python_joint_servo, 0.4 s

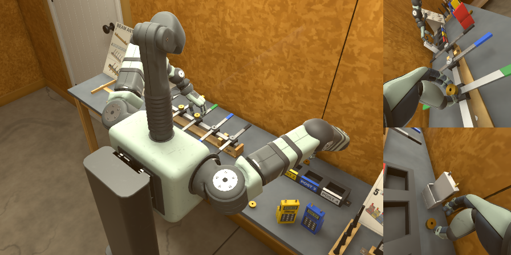R joints 105 17 8 60 -24 -25 -40, 645 -197 65, -6 8 -99, 76 65 1, 35, tips 12 15 104, 20 63 105, 6 63 105, -9 34 55. L joints 126 27 -12 92 -36 -29 -79, 499 283 92, 0 0 -100, -37 93 0, 19, tips 12 -24 104, 20 -56 105, 6 -54 105, -9 -36 47. Torso joints 781. Base. Camera -374 -527 1031, 55 53 -65, 69 -73 -2
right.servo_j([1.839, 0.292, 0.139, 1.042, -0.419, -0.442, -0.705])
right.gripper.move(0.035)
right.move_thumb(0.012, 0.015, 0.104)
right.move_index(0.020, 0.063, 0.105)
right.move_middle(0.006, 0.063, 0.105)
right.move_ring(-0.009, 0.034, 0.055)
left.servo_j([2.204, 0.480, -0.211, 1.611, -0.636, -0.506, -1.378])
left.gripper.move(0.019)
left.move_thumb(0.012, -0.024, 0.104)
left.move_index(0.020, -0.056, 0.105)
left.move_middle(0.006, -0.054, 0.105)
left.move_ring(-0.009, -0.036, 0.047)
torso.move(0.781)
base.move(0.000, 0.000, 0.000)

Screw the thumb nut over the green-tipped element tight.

right.servo_j([1.842, 0.292, 0.138, 1.045, -0.419, -0.440, -0.705])
right.move_index(0.020, 0.064, 0.105)
right.move_ring(-0.009, 0.034, 0.056)
left.servo_j([1.920, 0.433, -0.065, 1.088, -0.914, -1.190, -1.691])
left.gripper.move(0.004)
left.move_thumb(0.014, -0.032, 0.102)
left.move_index(0.019, -0.051, 0.105)
left.move_middle(0.006, -0.052, 0.104)
